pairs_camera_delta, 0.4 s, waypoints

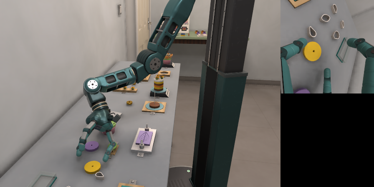R -174 201 787, -23 85 -47, -92 -35 -18, 99, tips 0 -58 153, 50 29 153, -50 29 153. Base. Camera 560, -1 -92 -40

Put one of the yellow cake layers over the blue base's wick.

position x=+1 y=+7 z=-1 rotation rx=+0.1 ry=-0.5 rz=-0.1 grip=-7 thumb thumb_x=+0 thumb_y=+5 thumb_z=+0 index index_x=-4 index_y=-2 index_z=+0 middle middle_x=+4 middle_y=-2 middle_z=+0 | base forward=+0 left=+0 turn_left=+0.0
